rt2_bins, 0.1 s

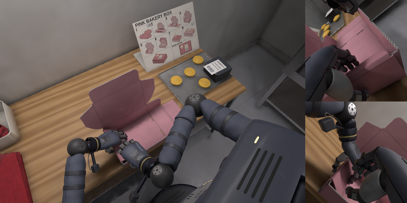R 376 119 960, 34 6 -94, 90 27 34, 36, tips 15 21 124, 21 72 125, 4 72 126, -13 73 122, -28 75 109. L 478 125 846, 0 -19 -98, -1 98 -19, 55, tips 16 -12 125, 21 -82 126, 4 -82 125, -13 -82 121, -27 -84 109. Base. Camera 132 154 1728, 45 -29 -84, -54 -84 0

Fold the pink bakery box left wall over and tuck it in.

0 132 131 116 128 128 128 159 128 128 128 128 128 128 128 128 128 128 128 128 128 128 128 128 128 128 128 128 128 148 128 128 128 128 128 128 128 128 128 128 128 128 128 128 128 128 128 128
